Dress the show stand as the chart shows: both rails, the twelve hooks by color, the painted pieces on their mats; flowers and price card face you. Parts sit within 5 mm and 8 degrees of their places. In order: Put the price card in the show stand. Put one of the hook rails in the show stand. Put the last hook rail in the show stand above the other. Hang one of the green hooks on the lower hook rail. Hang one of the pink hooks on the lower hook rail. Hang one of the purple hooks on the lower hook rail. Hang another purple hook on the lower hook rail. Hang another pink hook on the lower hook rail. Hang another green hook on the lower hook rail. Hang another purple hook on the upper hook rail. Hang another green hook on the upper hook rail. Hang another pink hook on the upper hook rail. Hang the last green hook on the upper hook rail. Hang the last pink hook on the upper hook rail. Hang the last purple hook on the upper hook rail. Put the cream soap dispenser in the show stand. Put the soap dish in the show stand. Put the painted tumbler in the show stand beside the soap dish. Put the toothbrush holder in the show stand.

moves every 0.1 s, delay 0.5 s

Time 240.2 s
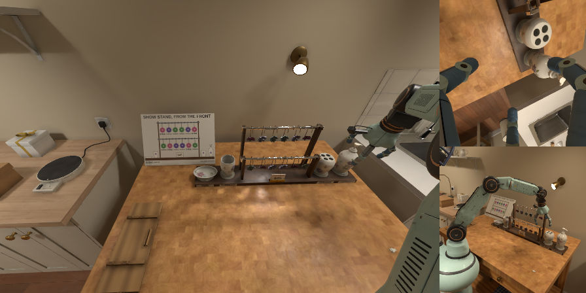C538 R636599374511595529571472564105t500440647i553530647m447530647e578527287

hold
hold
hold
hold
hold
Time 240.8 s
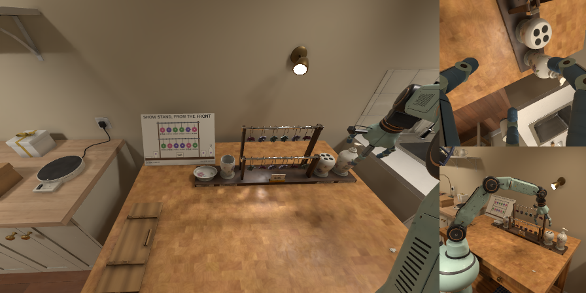C538 R636599374511595529571472564105t500440647i553530647m447530647e578527287

done
